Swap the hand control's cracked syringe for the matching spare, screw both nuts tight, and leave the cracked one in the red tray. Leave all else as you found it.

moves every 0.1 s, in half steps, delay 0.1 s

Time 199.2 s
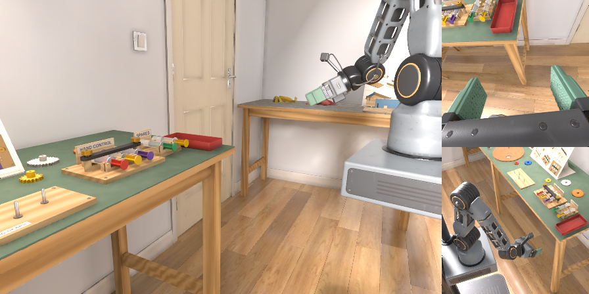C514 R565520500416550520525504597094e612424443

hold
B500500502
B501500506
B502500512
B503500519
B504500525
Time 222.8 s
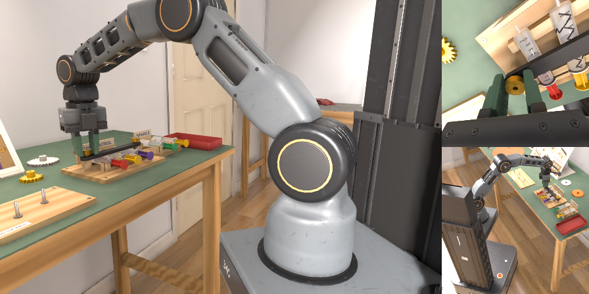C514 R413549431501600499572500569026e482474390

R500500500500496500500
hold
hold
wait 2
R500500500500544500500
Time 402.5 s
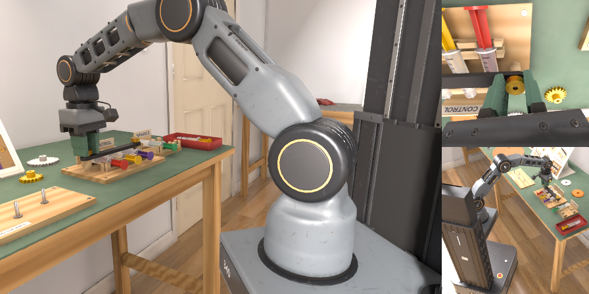C514 R413549431501600499449500414025e482474390

R499500502500604500500
R499500502500606500500
R499500502500606500500
R499500502500606500500
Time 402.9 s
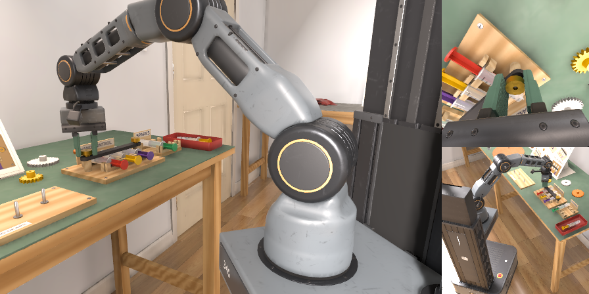C514 R413549431500600499403500475025e482474390

R499500502500606500500
R499500502500606500500
R499500502500604500500
R499500502500604500500
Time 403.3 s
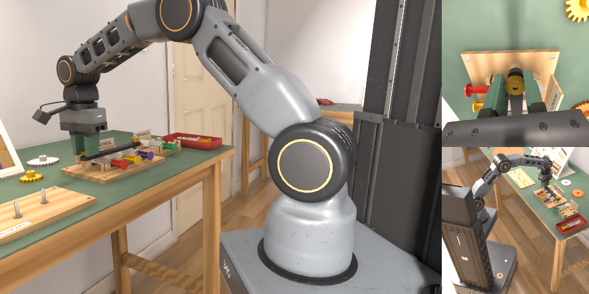C514 R412549431500600500413501549025e482474390

R499500502498590499500
R499500502498572499500
R499500502500564500500
R499500502500558500500
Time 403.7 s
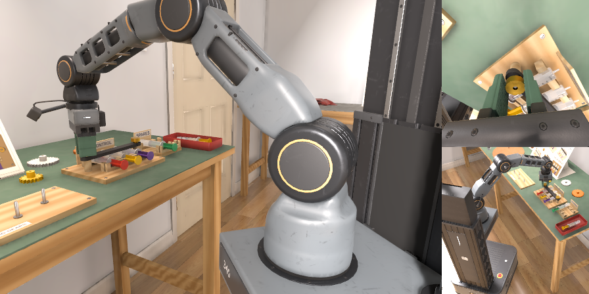C514 R412549431500600499448501585025e482474390

R499500502500538500500
hold
hold
R499500502500504500516
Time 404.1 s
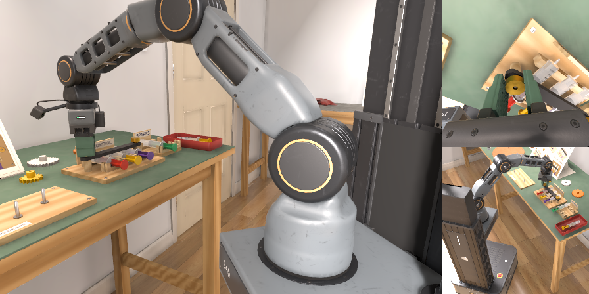C514 R413549431501600499467501594026e482474390

hold
hold
hold
R500500500
hold
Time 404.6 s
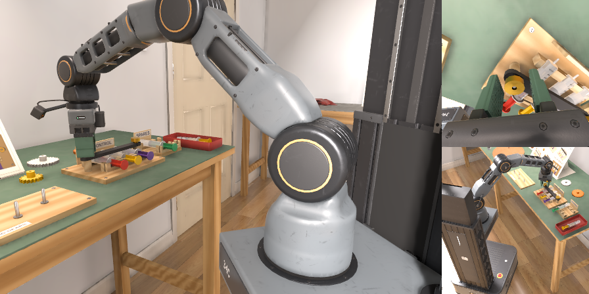C514 R412549431501600499468501595042e482474390

hold
hold
R500480500
R501458498499500504500
R506436493495500517500
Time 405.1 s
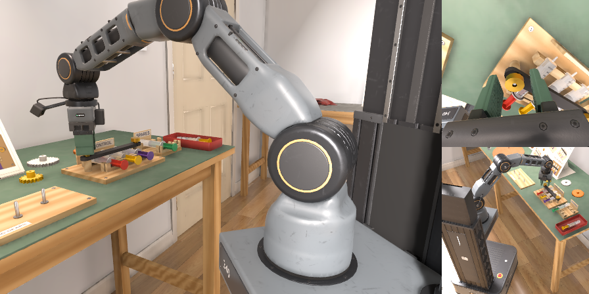C514 R412546431500600499468501595042e482473390

R516424486491500529540
R540430471487500536540
R558444459486500540540
R565452455488500540540
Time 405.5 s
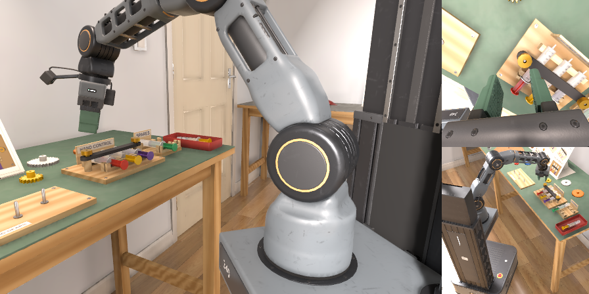C514 R420530425474596491468501595042e500459383

R563458456489500536540
R550468465489500526540
R533478477493500519534
R515490489
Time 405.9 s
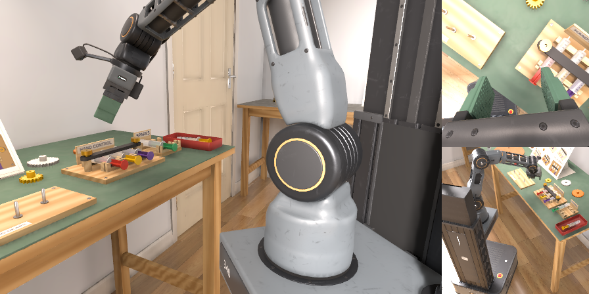C514 R430523418455588485469500595074e514453375

hold
R499500502498500499500
hold
hold
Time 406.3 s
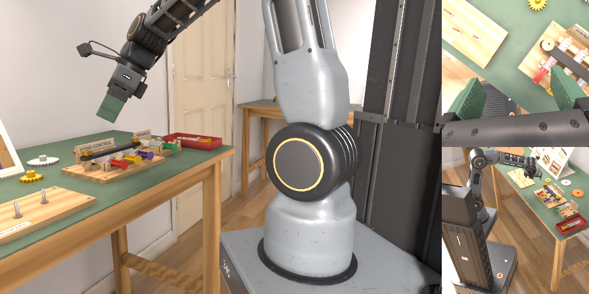C514 R431523418453587484469501595094e516452374

hold
hold
hold
hold
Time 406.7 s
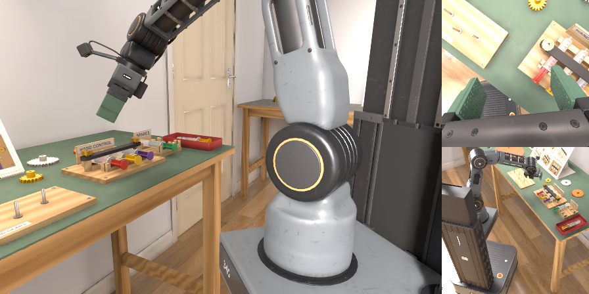C514 R431523418453587484469501595094e516452374

hold
hold
hold
hold
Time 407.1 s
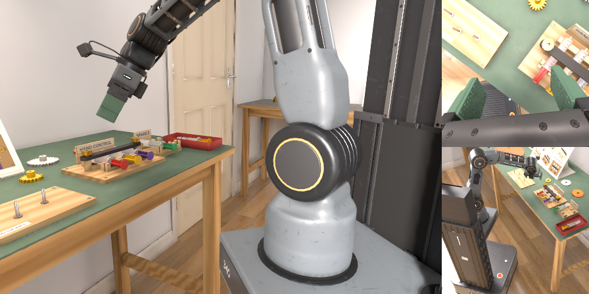C514 R431523418453587484469501595094e516452374

done
